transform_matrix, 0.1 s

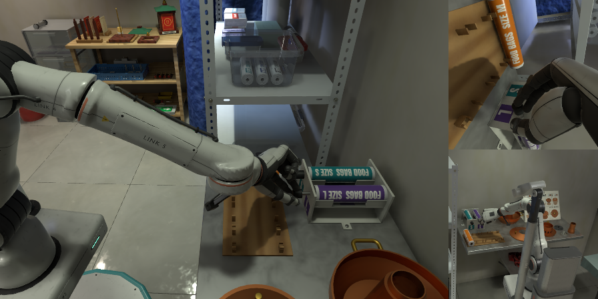R 732 223 94, 69 9 -72, -13 99 0, 22, tips 22 45 177, 34 88 178, 9 87 178, -14 57 93, -30 56 84. Base. Camera 640 -356 653, -12 80 -59, 99 14 -1
matrix: -0.709 -0.127 0.693 0.732 -0.091 0.992 0.088 0.223 -0.699 0.000 -0.715 0.094; gripper: 0.022; thumb: 0.022 0.045 0.177; index: 0.034 0.088 0.178; middle: 0.009 0.087 0.178; ring: -0.014 0.057 0.093; little: -0.030 0.056 0.084
base: 0.000 0.000 0.000

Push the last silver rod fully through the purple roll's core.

matrix: -0.705 -0.125 0.698 0.748 -0.088 0.992 0.088 0.226 -0.704 0.000 -0.711 0.093; middle: 0.009 0.088 0.178; ring: -0.014 0.058 0.094; little: -0.030 0.056 0.085
